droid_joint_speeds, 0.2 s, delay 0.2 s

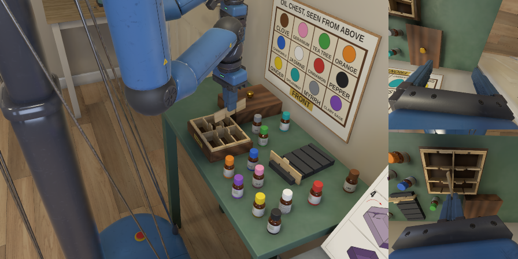R joints -36 -1 100 -3 -94 23, 381 -11 119, 8 0 -100, -21 98 -1, 3. L joints 2 13 99 0 -112 -2, 505 231 210, 0 0 -100, 0 100 0, 94. Torso joints 831. Base. Camera -34 -762 657, 30 75 -59, 92 -38 -1

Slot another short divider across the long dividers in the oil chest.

[-0.15, 0.01, -0.26, -0.02, 0.22, 0.30, 1.00, 0.00, 0.00, -0.01, 0.00, 0.00, 0.00, 0.00, 0.000, 0.000, 0.000, 0.00]
